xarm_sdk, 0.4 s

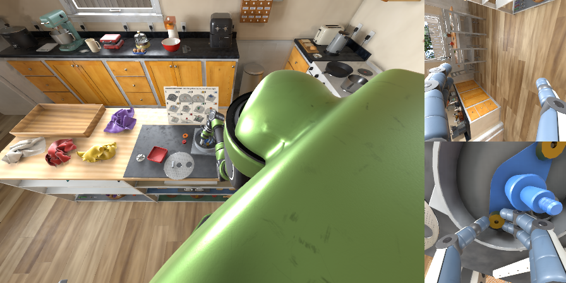R 432 -489 72, 0 0 -100, -34 -94 0, 16, tips 0 -17 145, 12 16 146, -12 17 146. L 407 408 266, 71 41 -57, -49 -28 -82, 126, tips 0 75 145, 12 -74 147, -12 -74 147. Base. Head -54 56. Camera 75 -58 922, 33 -45 -83, -81 -59 0
right.set_servo_cartesian([431.7, -489.1, 71.5, -179.8, -0.2, -19.6])
right.set_gripper_position(110)
right.move_thumb(0.0, -16.9, 145.0)
right.move_index(11.5, 15.9, 145.9)
right.move_middle(-11.5, 17.0, 146.3)
left.set_servo_cartesian([407.5, 407.8, 266.3, -124.7, 0.1, -60.0])
left.set_gripper_position(850)
left.move_thumb(0.0, 75.2, 145.4)
left.move_index(11.5, -74.1, 146.5)
left.move_middle(-11.5, -74.1, 146.5)
base.move(0.0, 0.0, 0.0)
head.move(-53.8, 55.8)

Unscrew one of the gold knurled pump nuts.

right.set_servo_cartesian([431.3, -489.4, 71.6, -179.8, 0.0, -26.7])
right.set_gripper_position(121)
right.move_thumb(0.0, -19.0, 145.3)
right.move_index(11.5, 16.9, 145.9)
right.move_middle(-11.5, 18.1, 146.4)
left.set_servo_cartesian([407.7, 407.6, 266.2, -124.7, 0.1, -60.0])
